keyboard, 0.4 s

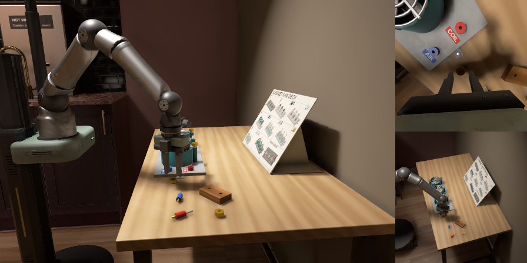R -89 330 848, 0 100 0, 88 0 -48, 36. Camera 374, 0 23 97, 100 2 0

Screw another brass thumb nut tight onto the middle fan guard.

> a1 f20 w1
